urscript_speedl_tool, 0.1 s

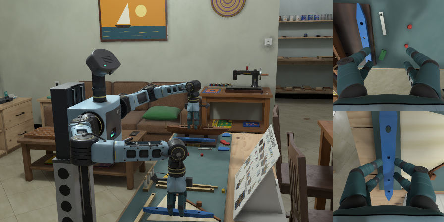R 26 611 1094, 0 100 0, 19 0 98, 20, tips 19 -18 130, 19 18 131, -19 18 131, -19 -18 130. L 143 525 1889, 0 100 0, -20 0 -98, 74, tips 19 45 131, 19 -45 131, -19 -45 131, -19 45 131. Base. Camera 687, 0 23 97, 100 2 0

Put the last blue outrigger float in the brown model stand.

speedl(in_tool([0.000, 0.000, 0.000, 0.00, 0.00, 0.00]), a=5) # right
rq_move(243) # right
set_thumb([0.000, 0.000, 0.000]) # right
set_index([0.000, 0.000, 0.000]) # right
set_middle([0.000, 0.000, 0.000]) # right
set_ring([0.000, 0.000, 0.000]) # right
speedl(in_tool([0.000, 0.000, 0.000, 0.00, 0.00, 0.00]), a=5) # left
rq_move(85) # left
set_thumb([0.000, 0.000, 0.000]) # left
set_index([0.000, 0.000, 0.000]) # left
set_middle([0.000, 0.000, 0.000]) # left
set_ring([0.000, 0.000, 0.000]) # left
set_base([0.000, 0.130, 0.00])
